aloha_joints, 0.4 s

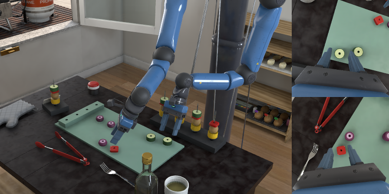R joints -11 30 59 -27 -80 -107, 655 -206 78, 24 -40 -88, -86 -51 0, 47. L joints -38 5 95 -15 -77 -146, 489 -36 77, 47 -4 -88, -9 -100 0, 53. Torso joints 710. Base. Camera 1734 533 993, -77 -42 -48, -49 87 2
[-0.671, 0.093, 1.651, -0.267, -1.335, -2.549, 0.57, -0.189, 0.526, 1.024, -0.463, -1.390, -1.870, 0.50, 0.710, 0.000, 0.000, 0.000]

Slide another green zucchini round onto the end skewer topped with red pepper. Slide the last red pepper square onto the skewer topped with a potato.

[-0.672, 0.096, 1.602, -0.270, -1.291, -2.535, 0.52, -0.188, 0.542, 0.951, -0.468, -1.339, -1.844, 0.45, 0.710, 0.000, 0.000, 0.000]
